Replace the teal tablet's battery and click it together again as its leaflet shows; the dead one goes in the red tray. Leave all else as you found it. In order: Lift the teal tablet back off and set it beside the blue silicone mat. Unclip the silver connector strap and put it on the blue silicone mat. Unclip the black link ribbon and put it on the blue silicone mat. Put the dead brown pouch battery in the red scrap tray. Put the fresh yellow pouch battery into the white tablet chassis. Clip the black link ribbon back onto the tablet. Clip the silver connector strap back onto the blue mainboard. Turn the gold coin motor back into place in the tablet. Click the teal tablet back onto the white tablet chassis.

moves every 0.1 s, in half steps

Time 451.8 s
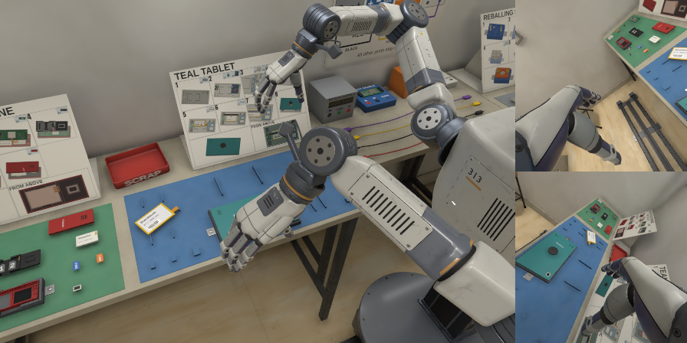C543 R518631456500600500408500461096t515488623i521606624m504606625r487607622l472604602e607599511 L502631344500600500592500538096t515512623i521394624m504394625r487393622l472396602e584604297

hold
R500496500 L500496500
R500486500e500486500 L500484500e500486500
R500470500e500468500 L500470500e500470500
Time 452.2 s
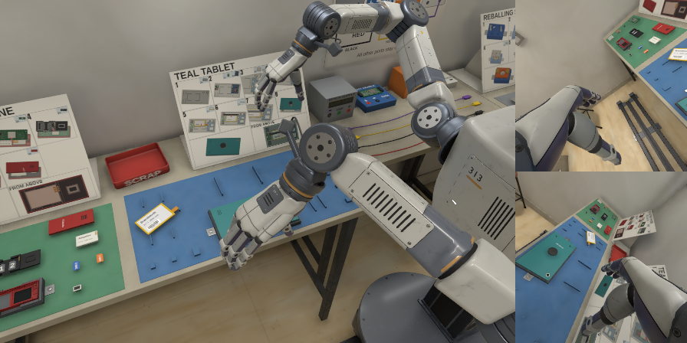C543 R517629456500600500408500461096t515488623i521606624m504606625r487607622l472604602e607598511 L502629344500600500592500538096t515512623i521394624m504394625r487393622l472396602e584603298

R500458500e500458500 L500458500e500458500
R500448500e498456500 L502450500e500452502
R500446500e498456500 L500446500e500452502
R500450500e500454500 L500450500e500452502
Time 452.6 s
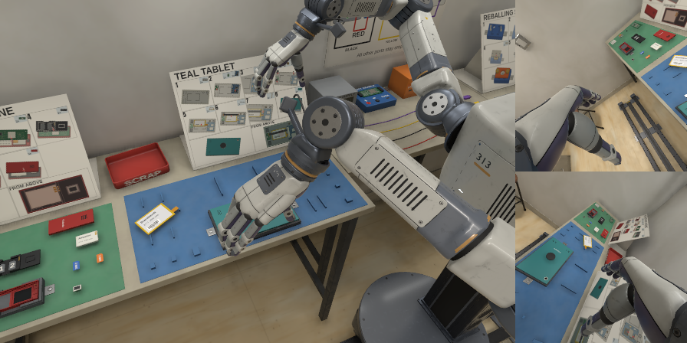C543 R518618456500600500408500461096t515488623i521606624m504606625r487607622l472604602e607588510 L502618344500600500592500539096t515512623i521394624m504394625r487393622l472396602e584593298

R500458500e500456500 L500458500e500456500
R500458500e500458500 L500458500e500458500
R500460500e500458500 L500460500e500460500
R500462500e500460500 L500462500e500460500
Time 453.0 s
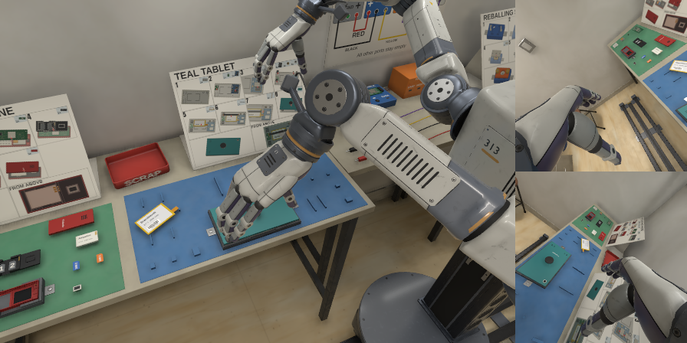C543 R518609456500600500408500461096t515488623i521606624m504606625r487607622l472604602e607579510 L502609344500600500592500538096t515512623i521394624m504394625r487393622l472396602e584584298

R500462500e500460500 L500462500e500460500
R500462500e500460500 L500462500e500462500
R500466500e502460500 L500466500e500464498
R500478500e502466502 L500478500e499470496
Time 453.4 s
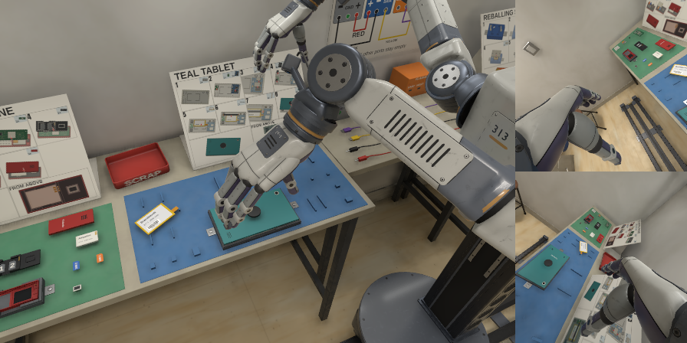C543 R518601456500600500408500461096t515488623i521606624m504606625r487607622l472604602e607570510 L502601344500600500592500538096t515512623i521394624m504394625r487393622l472396602e584575298

R500490500 L500490500
hold
hold
hold
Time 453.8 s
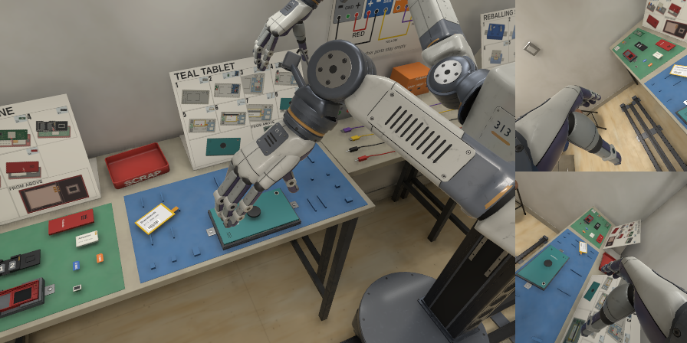C543 R518601456500600500408500461096t515488623i521606624m504606625r487607622l472604602e607568511 L502601344500600500592500538096t515512623i521394624m504394625r487393622l472396602e584573297

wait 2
Rr500498500
Ri501500500m501500500r500475500l501490505
Ri502500500m502500500r501445484l504460505
Rr502440459l507437484
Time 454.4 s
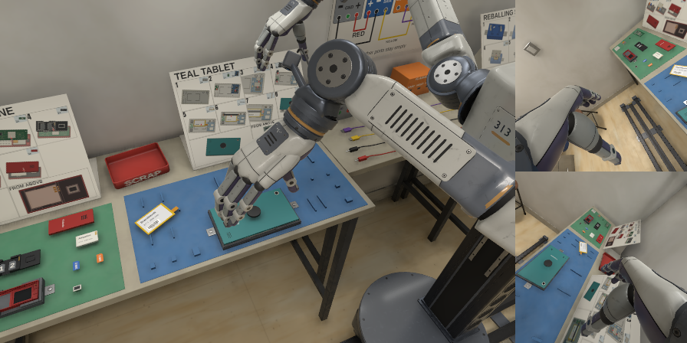C543 R518601456500600500408500461096t515488623i522605624m505606625r488580621l473591608e607568511 L502601344500600500592500538096t515512623i521394624m504394625r487393622l472396602e584573297

Ri502500500r503460446l506447458
Rr501486460l503474456
Rr501498482l501496471
hold
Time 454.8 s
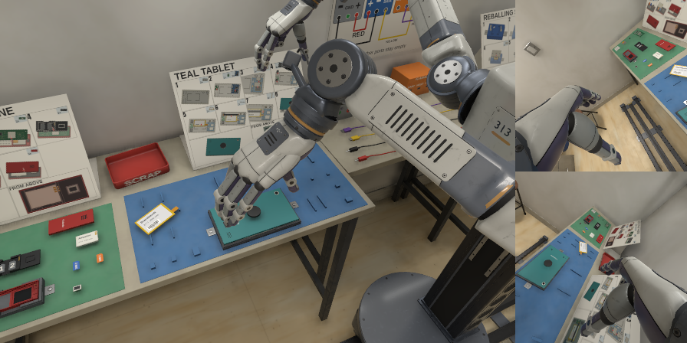C543 R518601456500600500408500461096t515488623i524605624m506606625r490540568l479539564e607568511 L502601344500600500592500538096t515512623i521394624m504394625r487393622l472396602e584573297

Lt501500500i500499500
Rr500500499l500500498 Lt520488503i501493497m500496500r500499500
Lt550458495i502483492m500486497r499491497l499498499
Lt559428477i504468479m500466488r498484494l495492495
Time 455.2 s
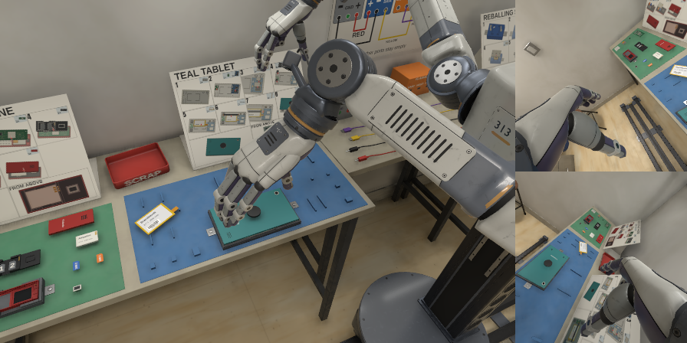C543 R518601456500600500408500461096t515488623i524605624m506606625r490540566l479539560e607568511 L502601344500600500592500538096t536500625i522389622m504389625r487391621l472395602e584573297

Lt536410458i505470478m500466485r496470483l491486489
Lt496420455m500471482l490485486
Lt479450470r497484488l493490490
Lt483480489i500496495m501492493r499494494l496494493
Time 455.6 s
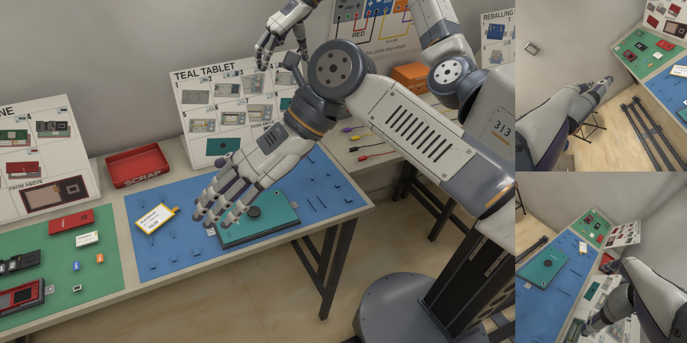C543 R518601456500600500408500461096t515488623i524605624m506606625r490540566l478539560e607568511 L502601344500600500592500539032t566404578i526363604m504351607r483362605l462381591e584573297

Lt493498501i496509508m500507506r499500500l498498497
Lt495514510i491538522m499546521r501523513l500509507
Lt487529513i491570523m500592505r504574512l506546517
Lt476541507i495572513m502594466r507595477l514575494
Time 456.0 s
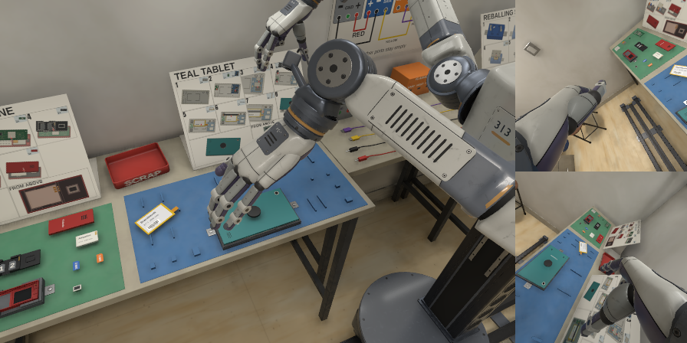C543 R518601456500600500408500461096t515488623i524605624m506606625r490540566l478539560e607568511 L502601344500600500592500538000t554411586i518397625m503396625r484387618l462393600e584573297

Lt470542496i499554500m503561449r506572450l515568466
Lt477530493i501526496r504531454l517534454
Lt487517494l508506472
Lt494506498i501504499r500501493l501501491
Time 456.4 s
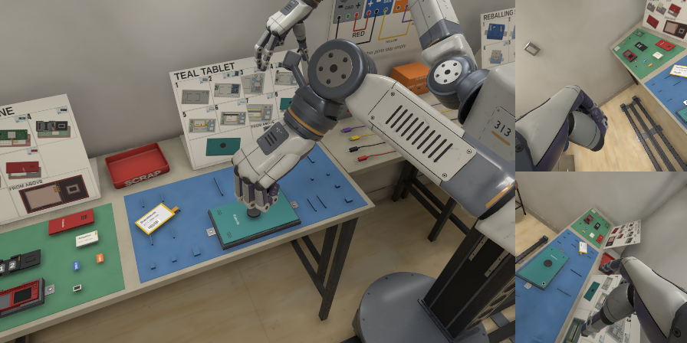C543 R518601456500600500408500461096t515488623i524605624m506606625r490540566l478539560e607568511 L502601344500600500592500538000t525453582i517448626m506457575r490460570l478461562e584573297

Lt498502499i500502499r500499496l500500497
R498504500 Lt498502499i500503499l500500499
R493512503498498498500 Ll500500499
R487526505494496499500 Li500500501
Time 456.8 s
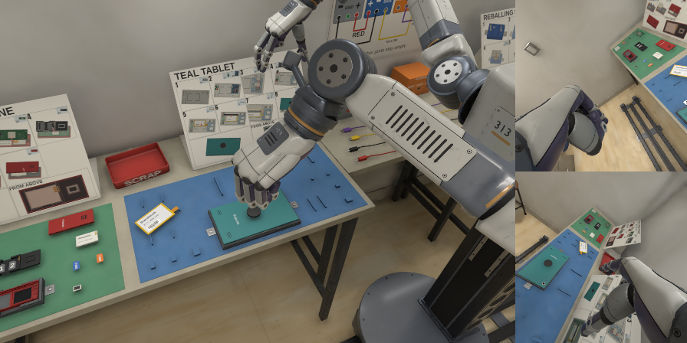C543 R517602456500600499408500461096t515488623i524605624m506606625r490540566l478539560e607569511 L502600344500600500592500538000t522456581i517453624m506457574r490460566l478461560e584573297

R480540504492494500500e482538514 Lt499500499i500499500
R474554503489492498500e472552515
R469564496489490498500e466558514
R465578486489488498500e459562512
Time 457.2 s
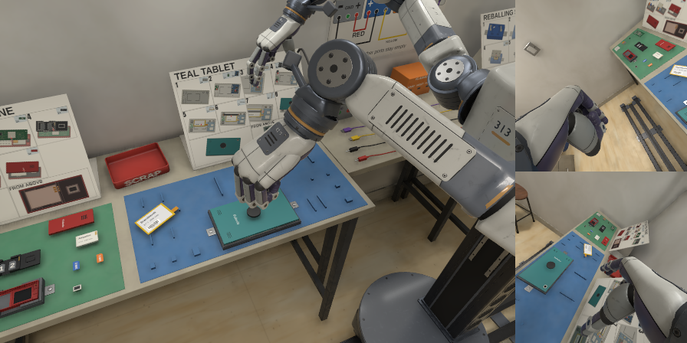C543 R512613456502600492410498455096t515488623i524605624m506606625r490540566l478539560e601579514 L502601344500600500592500538000t521456580i517452624m506457574r490459566l478461560e584573297

R463588474489484498500e452564507
R462596460489480498500e443568500
R463600444491476498500e431570492
R466602429496474499500e428562485
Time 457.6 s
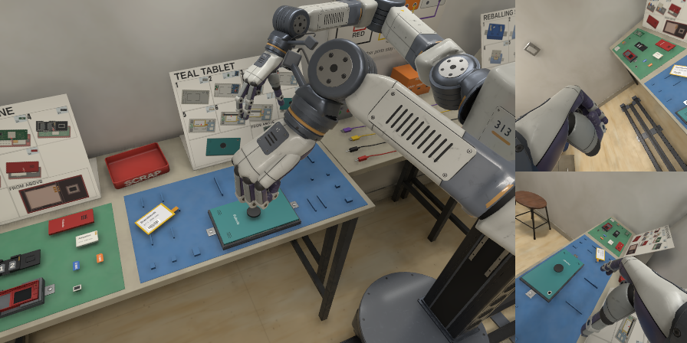C543 R504633448506599485418496443096t515488623i524605624m506606625r490540566l478539560e589594514 L502600344500600500592500538000t521456580i517452624m506457574r490459566l478461560e584573297

R472600418498472502500e425554477
R479596410501470504500e427550469
R484588405503468506500e424542463 Le500498500
R489580408505468505500e425530459
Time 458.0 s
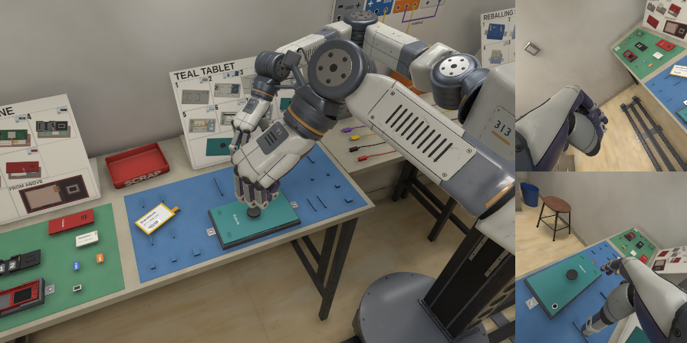C543 R499654429508599487433495426096t515488623i524605624m506606625r490540566l478539560e573605507 L502600344500600500592500539000t521456580i517452624m506457574r490459566l478461560e584573297

R492568414508468509500e431520456
R500562423510470508500e439512456
R502552433510472508500e445506457
R502542445510476508500e457504463
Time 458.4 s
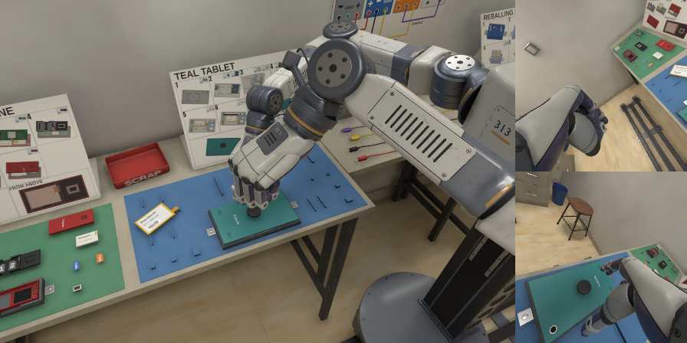C543 R498668412504600495452498412096t515488623i524605624m506606625r490540566l478539560e559608497 L502601344500600500592500538000t521456580i517452624m506457574r490459566l478461560e584573297

R502532459507480507500e466500470
R503522471505486505500e478496480
R501514482503492506500e488498488
R500506492e493496493
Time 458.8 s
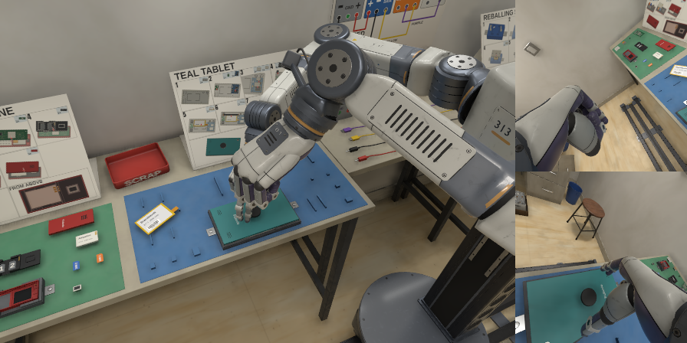C543 R499673405500600500463500407096t515488623i524605624m506606625r490540566l478539560e553608492 L502600344500600500592500538000t521456580i517452624m506457574r490459566l478461560e584573297

Re500500500
R500498500500500500500
hold
Rt500501500i500499500m500499500
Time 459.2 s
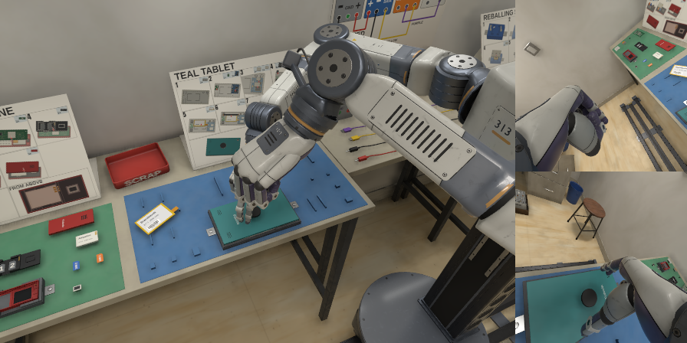C543 R499673405500600500463500407096t515488623i524605624m506606625r490540566l478539560e553608492 L502601344500600500592500538000t521456580i517452624m506457574r490459566l478461560e584573297

R500504500t500512501i500485501m500488500 L501508504498504502500
R500510500 L503520507497510507500
R500514500t500514501i500487500m500488500 L505540515497520515500
R500514500t500511500i500489500m500488500 L508562523494530521500
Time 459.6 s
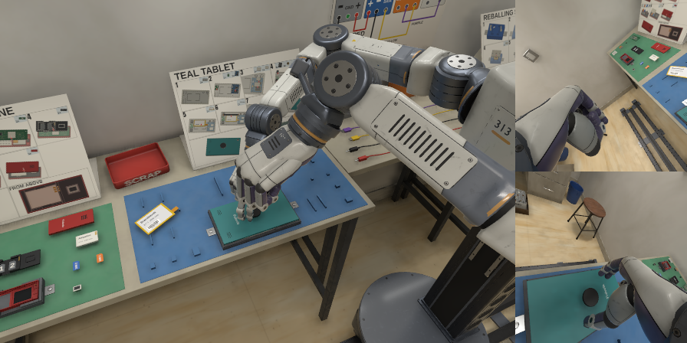C543 R499675405500600500463500407078t515500624i524590625m506595625r490540566l478539560e553608492 L503605346494600498595506531000t521456580i517452624m506457574r490459566l478461560e585576294

R500514500t500512500i500489500m500488500 L512580530495538527500
R500514500t500506500i500495500m500488500 L513588534496542533500
R500512500t500505500i500496500m501495500 L513592536498544535500
R500510500t500504500i500498500m501496500 L515596536502546534500e517588450
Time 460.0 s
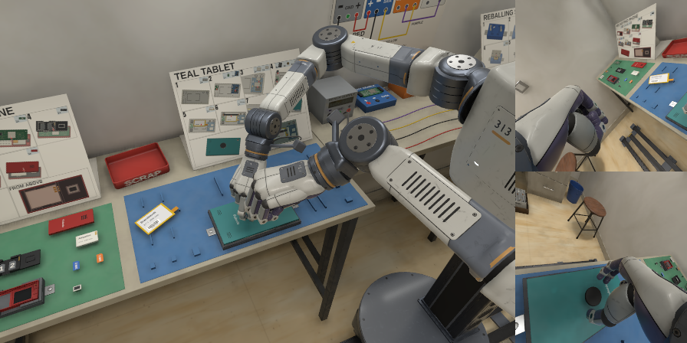C543 R499678405500600500463500407057t515510624i524582625m506581625r490540566l478539560e553609491 L504623353471596499596529501000t521456580i517452624m506457574r490459566l478461560e588588283

R500510500 L514598534507546535500
R500510500t500503500i500498500m500497500 L512598532509546535500
R500508500t501512499i499493500m499493499r500501498l501501498 L509582529507540529500
R500506502t500505500i500497500m500497500r500501500l500501499 L508566523508532523500e532624484
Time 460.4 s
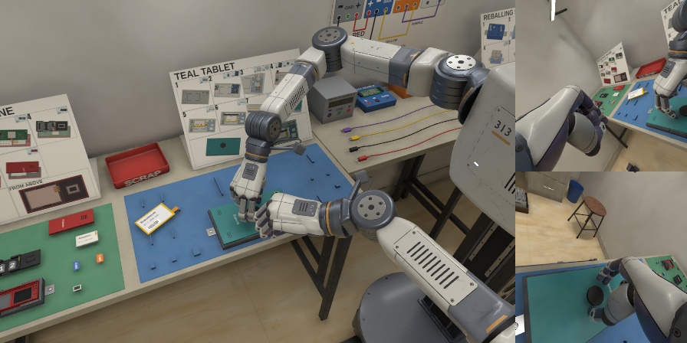C543 R499680405500600500463500407048t515515624i524578625m506578625r490540566l479539559e553610491 L506643361451586516581552473000t521456580i517452624m506457574r490459566l478461560e593609275

R500506502t500499500i500501500m500502500l501500500 L506552519510528519500e543662500
Rr500500501l500500501 L504552511509524517500e552662515
R500504500m500503500 L503566514512528520500e555636522
R500506500 L504586524517538525500e551604523
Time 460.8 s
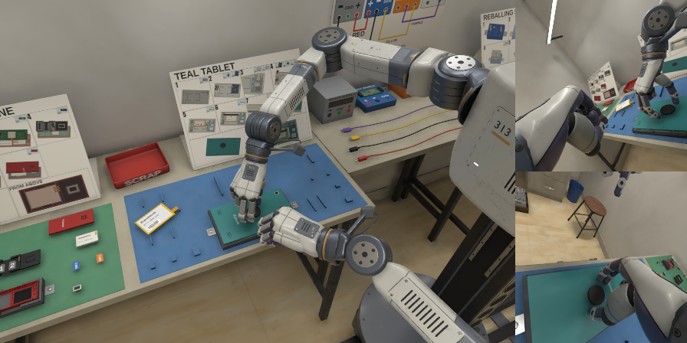C543 R499681405500600500463500407049t515515624i524579625m506579625r490541566l479539559e553610491 L507655366445577533566564461000t521456580i517452624m506457574r490459566l478461560e603640276

R500508500 L506598529521544527500e530564521
R500506500 L506598531525546526500e496522523
R500506500 L500592535527544525500e460490538
L495582540526540522500e439484564
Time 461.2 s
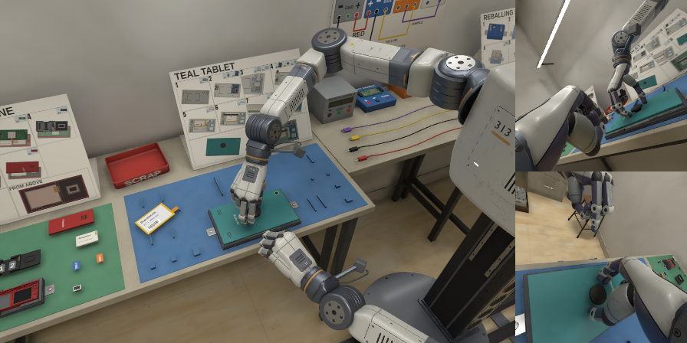C543 R499682405500600500463500407050t515515624i524579625m506579625r490541566l479539560e552611491 L509675374448558563537582456000t521456580i517452624m506457574r490459566l478461560e602647283

R500504502 L492562544521532516500e438492583
Ri500501500 L491544549514524510500e453504584
L489526541507512505500e472510566
R500506500 L491516530502504502500
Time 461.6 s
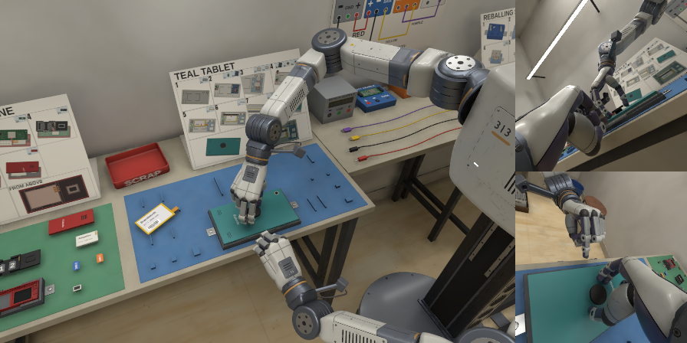C543 R499682405500600500463500407049t515515624i524579625m506580625r490541566l479539560e553611491 L507685384456545577522589460000t521456580i517452624m506457574r490459566l478461560e592648299

L495508515
L499504506
Rt500499500
hold
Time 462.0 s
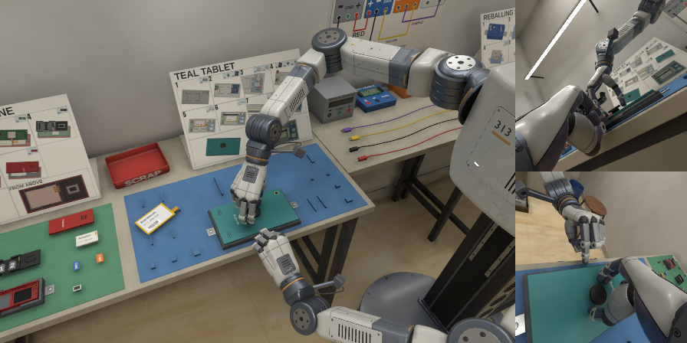C543 R499682405500600500463500407050t515514624i524579625m506579625r490541566l479539560e552611491 L507686386456545578522589460000t521456580i517452624m506457574r490459566l478461560e591648302

Rt500501500i500499500m500499500
R500504502t500505500i500495500m500495500
R500502502
Rm500495500
Rt500504500i500495500m500495500
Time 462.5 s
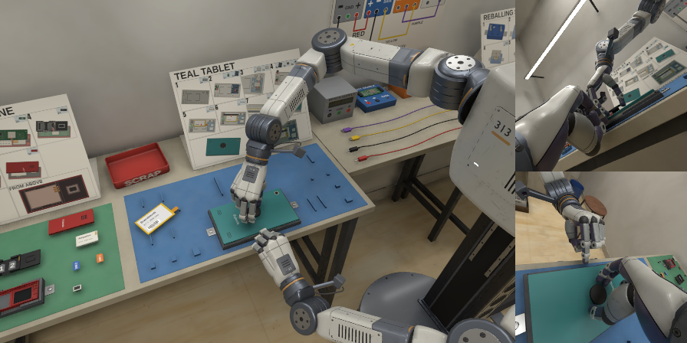C543 R499682405500600500463500407043t515517624i524576625m506575625r490541566l479539560e553611491 L507686386456545578522589460000t521456580i517452624m506457574r490459566l478461560e591648302

Rt500504500i500495500m500495500
Rt500504500i500495500m500495500
Rt500505500i500495500m500495500
Rt500505500i500495500m500501500
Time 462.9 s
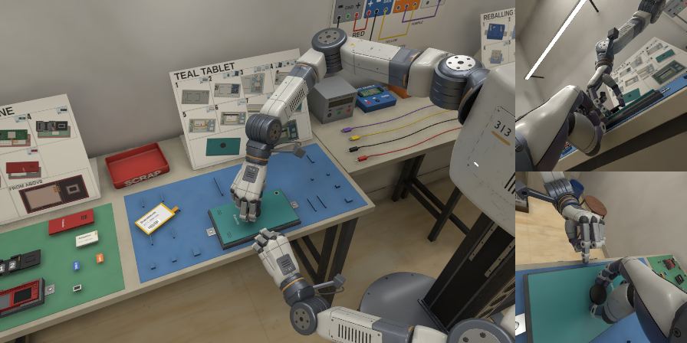C543 R499682405500600500463500407034t515520625i524569626m506570626r490541566l479539560e553611491 L506686386456545578522589460000t521456580i517452624m506457574r490459566l478461560e591648302

Rt500505500i500495500m500501500
Rt500502500i500499500m500498500
Rt501513497i499494498m500492498r500500499l500500499
Rt502523494i498489497m499488496r500500497l501500497
Rt503530491i498485496m499486495
R500502500t502528491i498486496r500500497
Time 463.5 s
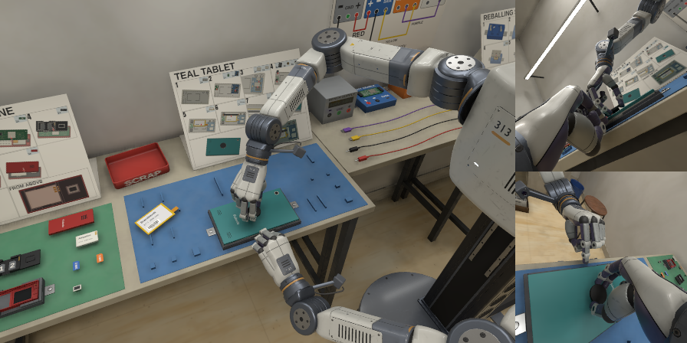C543 R499682405500600500463500407030t515523624i524568625m506568625r490541563l479539557e553611491 L507686386456545578522589460000t521456580i517452624m506457574r490459566l478461560e591648302

Rt503529491i498485496m500485495r500500497l501500498
Rm500486495l500500498 L497502507
Rr500500497l500500498 L493502516
Rr500500497l500500498 L490502522
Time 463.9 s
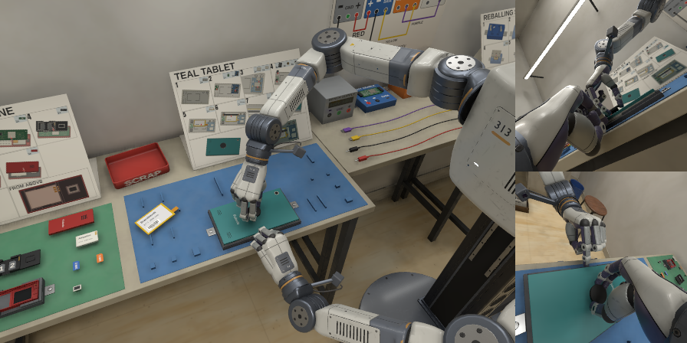C543 R499682405500600500463500407030t515523624i524567625m506568625r490540560l479539555e553611491 L506686388456545578522589461000t521456580i518453624m506457574r490459566l478461560e591648303

L489500527
R500500500t502529491r500501497l500501498 L489498528i499496502
L492498532i499493503
L492500532i498490505
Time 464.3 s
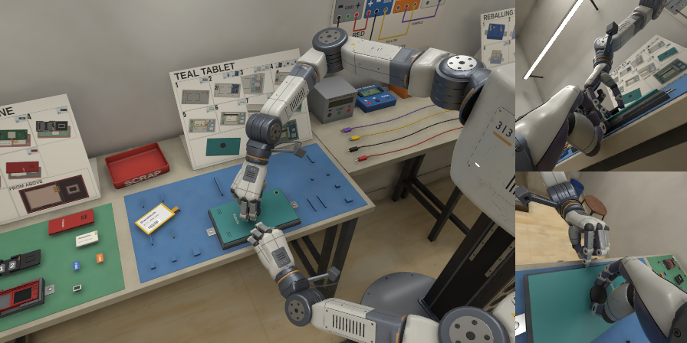C543 R499682405500600500463500407030t514522624i523567625m506568625r491541557l479540552e553611491 L504685390455545577522589461000t521456580i520465619m506457574r490459566l478461560e589648307

Rr499501499l500501499 L493504530
R498500500
L497506527i496479508
R498498500t504529491r500501499l500501499 L497506527i496478508
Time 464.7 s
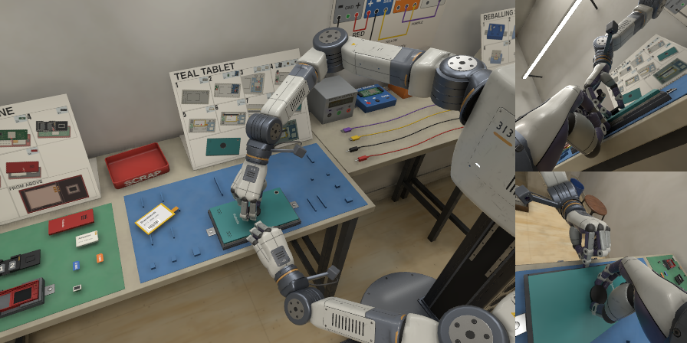C543 R499682405500600500463500407030t514522624i523567625m506568625r490542557l478541552e553611491 L504685390456546577522589460000t521458581i520466619m506457574r490459566l478461560e589647307

L498508525i495476509
R498498500 L499510518i495474508
R498498502 L502512512i495473508
L502512512i495473508
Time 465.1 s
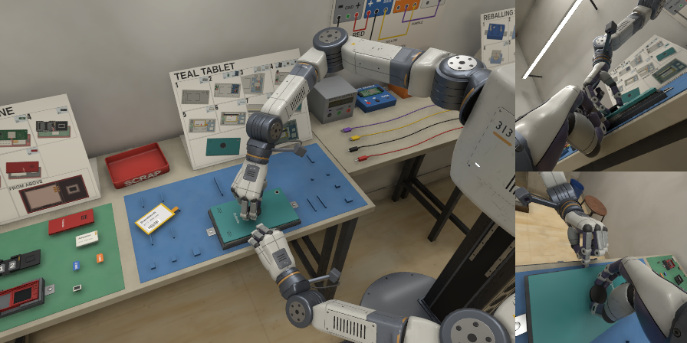C543 R499681405500600500463500407030t515522625i524567626m506568625r490543556l478542551e553610491 L505686389456546577522589460000t521457581i518459622m506457574r490459566l478461560e589648306

Li495475506
Lt500499500i496476505
hold
Li496477505
Li496477505
Li496476505
R495504505
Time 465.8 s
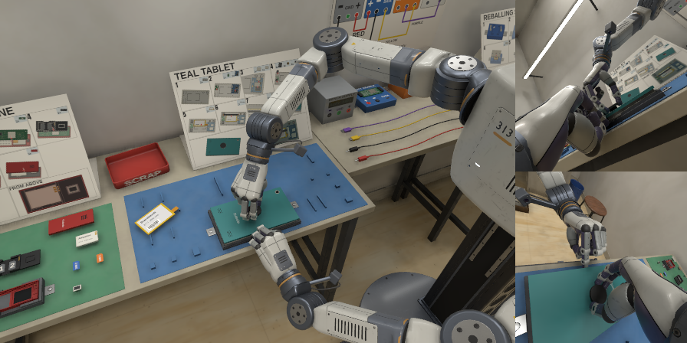C543 R499681405500600500463500407030t515522625i524567626m506568625r490543556l478542551e553610491 L505686389456545577522589460000t521456581i518457623m506457574r490459566l478461560e590648306

R493504507 Li496475505
Li495474505
hold
Li495473505
Li495472505
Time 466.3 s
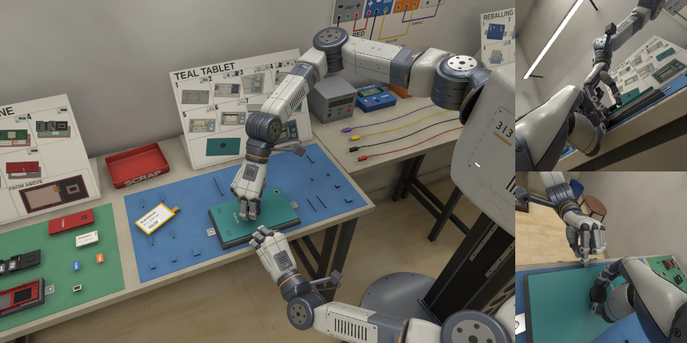C543 R499681405500600500463500407030t515522625i524567626m506568625r490543556l478542551e553610491 L505686389456545577522589460000t521456581i518456623m506457574r490459566l478461560e590648306

R496504503502500500500 L496500513500500498500
R498502502 L502496500498500498500i495471505
R500500500502500502500 L506492487493500495500i495472504e500478465
R502498498 L512486475486500492500
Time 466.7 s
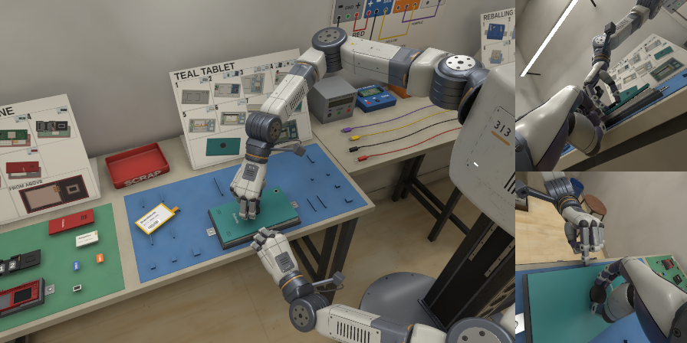C543 R499681405499600501463501407030t515522625i524567625m506568625r490543556l478542551e553610491 L506686386458550575525586456000t521456580i515438628m506457574r490459566l478461560e590646301

R502492498500500500500 L511476471482502491500i496479501
R502480498498498498500 L511476473475504488500i501507499
R498478509 L512462486471504485500i503517497
R493484520 L514452497466504482500i503519497
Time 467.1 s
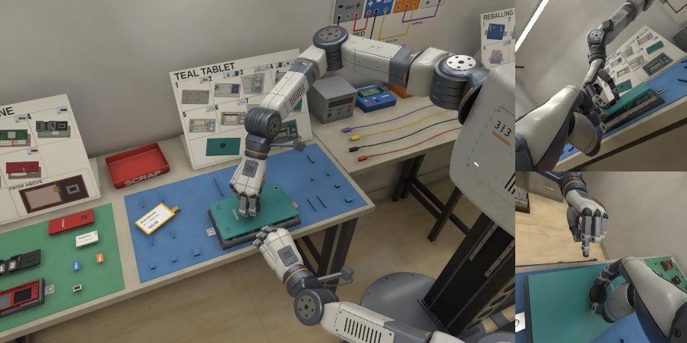C543 R499677406500600500464500407030t515522625i524567625m506568625r490543556l478542551e553609492 L509680382465567565532574441000t521456580i516445626m506457574r490459566l478461560e589633290

R485488541 L513454506468504482500
R480490565 L510460508473504485500i500504499
R474494580 L506474509480504490500
R473498586 L503482506487502494500
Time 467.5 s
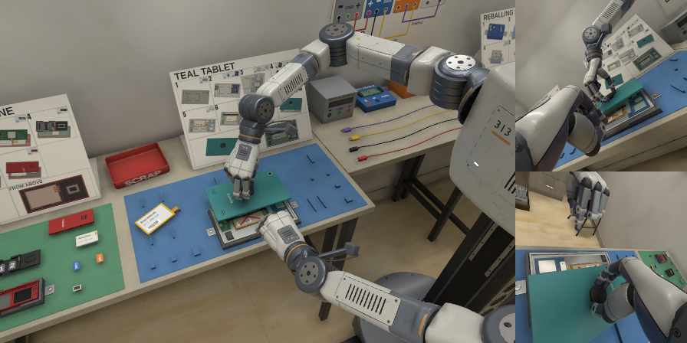C543 R494676420500600500464500407030t515522625i524567625m506568625r490543556l478542551e558609496 L511673383474581552537558428000t521456580i517452625m506457574r490459566l478461560e583612289

R475504582e520490519 L503492504493502497500
R476510576
R479516561500502500500
R485524550
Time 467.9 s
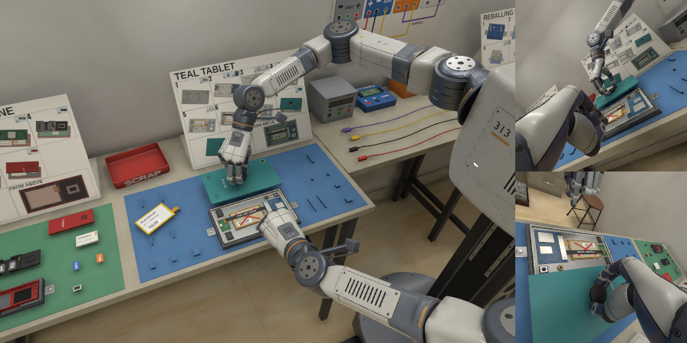C543 R489678435500600500463500407030t515522625i524567626m506568625r490543556l478542551e562608500 L512672383475582551537557426000t521456580i517453624m506457574r490459566l478461560e582609290

R489528537
R492528524
R494522513
R498516509
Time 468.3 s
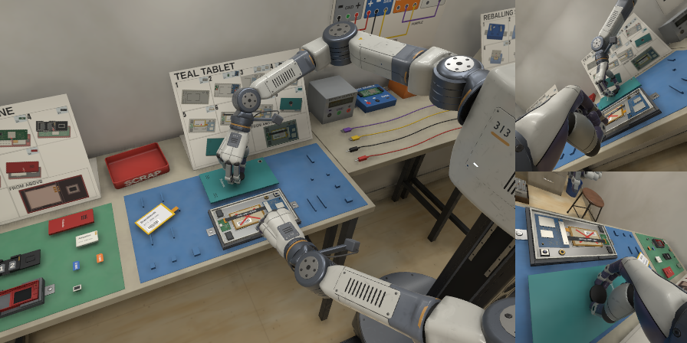C543 R487684440500600500463500407030t515522625i524567626m506568625r490543556l478542551e561609499 L512672383475582551537557426000t521456580i517453624m506457574r490459566l478461560e582609290

R499508504
hold
Rt502530490r500501500 L500500500
hold
Rt502527492i498487496m500488496
Rt501512497i499494498m500494498
Rt500499500i500501500m500501500r500499500
R500500502t500497500i500502500m500502500
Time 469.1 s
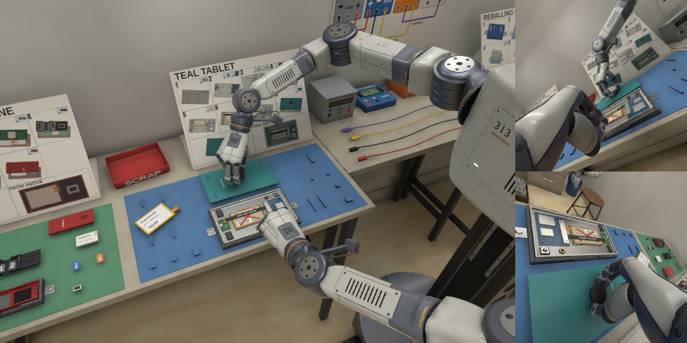C543 R487684440500600500463500407033t515521624i524568625m506569625r490543556l478542551e561609499 L512672383475582551537557426000t521456580i517453624m506457574r490459566l478461560e582609290

R500498502t500496500i500504500m500504500
R500490500t500489500i500513500m500512500r500498502l500499501
R500480498t500491500r500499503l501498505
R500468500t500495500i500508500m500508500r500499507l500498504
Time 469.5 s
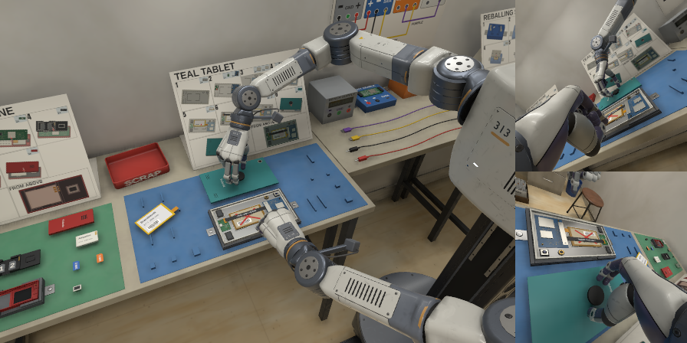C543 R487681441500600500463500407053t515512625i524580626m506580626r490541558l478540553e562609500 L512672383475582551537557426000t521456580i517453624m506457574r490459566l478461560e582609290

R500462500m500502500r500499506l501498504
R500472500t500502500l500499504
R500488500r500499503l501499504
Rl500500503
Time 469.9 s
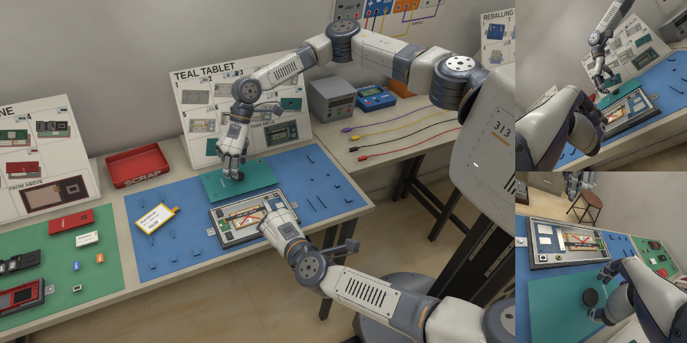C543 R487676441500600500463500407053t515513625i524581626m506581626r490540565l479539559e563608501 L512672383475582551537557426000t521456580i517453624m506457574r490459566l478461560e582609289

Rr500500502
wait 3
R502500498
R503498495
hold
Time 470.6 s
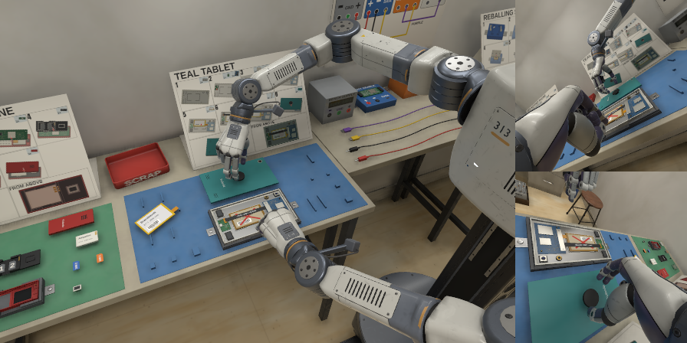C543 R487676440500600500463500407053t515513625i524581626m506581626r490540566l478539559e563608501 L512672383475582551537557426000t521456580i517453624m506457574r490459566l478461560e582609289

hold
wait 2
Rt500495501i498506501m500491496
Rt500487501i496515501m499477484
Rt500479499i494521499m499467466
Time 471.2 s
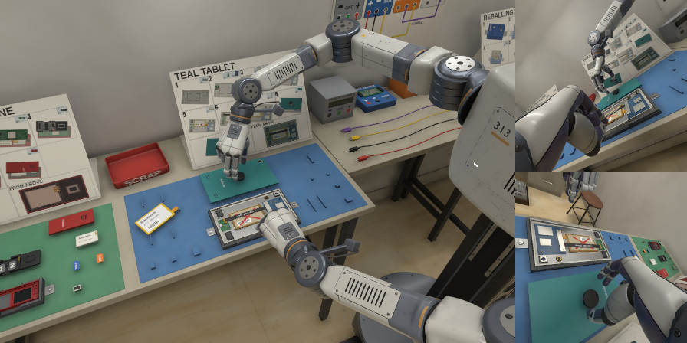C543 R487676440500600500463500407056t515508625i522587627m506571621r490540566l478539559e563608501 L512672383475582551537557426000t521456580i517453624m506457574r490459566l478461560e582609290

Rt500480498i493519497m500473455
Ri495511497m501485469
hold
Rm501499494
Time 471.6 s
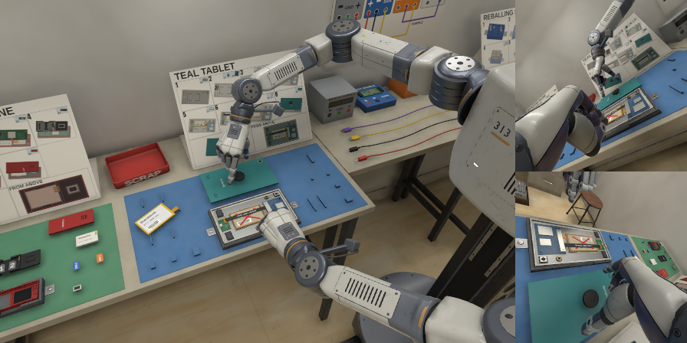C543 R487676440500600500463500407071t515489623i515606624m506543579r490540566l478539559e563608501 L512672383475582551537557426000t521456580i517453624m506457574r490459566l478461560e582609290

hold
Rt500499500
Rt500508501i500492502
R505500493500506500500t501514501i500483500
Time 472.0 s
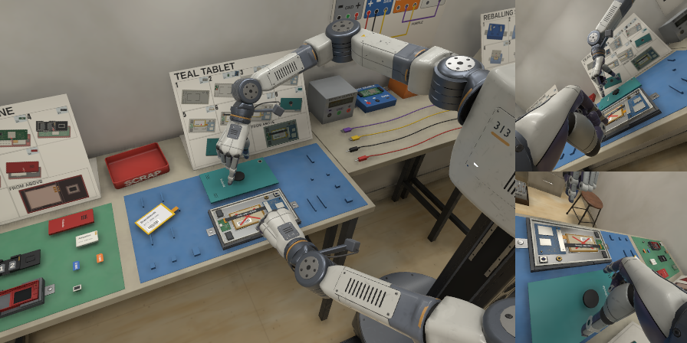C543 R487676440500600500463500407070t515489623i515604624m507543575r490540566l478539559e563608501 L512672383475582551537557426000t521456580i517453624m506457574r490459566l478461560e582609290

R512502486498514500500i500484498
R523502471498526500500t500510501i500488493
R533500459498538500500i501488483
R538500452496544503500i501489486
